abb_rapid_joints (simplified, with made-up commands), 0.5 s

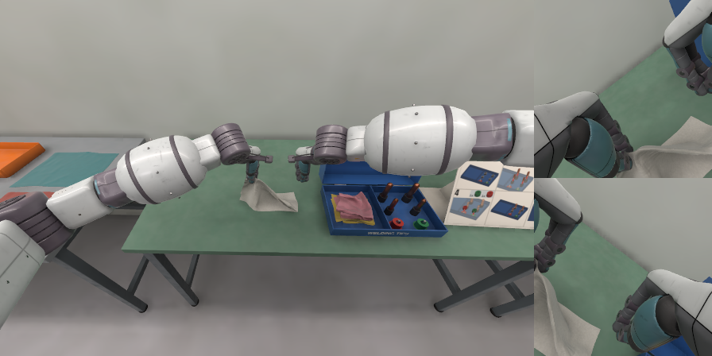R joints 117 45 -112 111 -133 58 -102, 735 -131 130, 0 0 -100, 100 9 0, 0, tips 20 57 152, 31 65 155, 6 58 153. L joints 84 38 -70 109 37 -78 58, 740 54 132, 1 0 -100, -99 15 -1, 0, tips 21 -47 154, 30 -62 155, 6 -60 154. Torso joints 480. Base. Head 0 44. Camera 198 0 647, 72 0 -69, 0 -100 0
T_ROB_R: MoveAbsJ [116.9,45.3,-111.9,111.1,-132.6,57.6,-102.4], v10, fine, tool0;
T_ROB_R: g_MoveTo 0.0;
T_ROB_R: Set_thumb [20.2,56.6,152.0];
T_ROB_R: Set_index [31.4,64.7,155.1];
T_ROB_R: Set_middle [5.5,57.8,152.9];
T_ROB_L: MoveAbsJ [83.7,37.7,-69.8,109.0,37.1,-77.9,58.2], v10, fine, tool0;
T_ROB_L: g_MoveTo 0.0;
T_ROB_L: Set_thumb [20.7,-46.9,153.9];
T_ROB_L: Set_index [30.0,-62.3,154.8];
T_ROB_L: Set_middle [5.6,-60.2,154.5];
Set_torso [480.3];
Set_base [0.0,0.0,0.0];
Set_head [0.0,44.0];

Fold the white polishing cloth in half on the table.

T_ROB_R: MoveAbsJ [118.0,45.4,-111.4,111.1,-131.0,58.1,-103.5], v30, fine, tool0;
T_ROB_R: Set_thumb [22.0,57.4,150.7];
T_ROB_R: Set_index [30.3,61.1,153.1];
T_ROB_R: Set_middle [5.2,62.8,153.9];
T_ROB_L: MoveAbsJ [85.3,37.7,-70.1,108.8,38.4,-78.3,58.1], v30, fine, tool0;
T_ROB_L: Set_thumb [24.4,-73.7,143.1];
T_ROB_L: Set_index [28.9,-44.4,147.3];
T_ROB_L: Set_middle [6.5,-53.1,150.6];
Set_base [-0.2,0.0,0.0];
